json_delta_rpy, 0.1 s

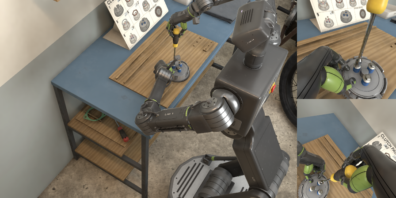R 440 -210 274, 1 0 -100, 94 35 1, 16, tips 15 33 123, 22 63 125, 4 66 126, -12 59 122, -28 61 109. L 441 -183 56, -21 -62 -76, -94 33 -1, 10, tips 19 -28 124, 17 -63 124, 7 -44 73, -10 -41 65, -21 -39 59. Base. Camera -167 980 1434, 34 -53 -78, -84 -55 1

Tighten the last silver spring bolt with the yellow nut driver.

{"right": {"position": {"x": 1.0, "y": 1.1, "z": -0.3}, "rotation": {"roll": 0.2, "pitch": -0.4, "yaw": -2.3}, "grip": 0.00, "ring": {"ring_x": 0.0, "ring_y": -1.7, "ring_z": 0.1}, "little": {"little_x": 0.0, "little_y": -1.0, "little_z": 0.0}}, "left": {"grip": 0.13}}
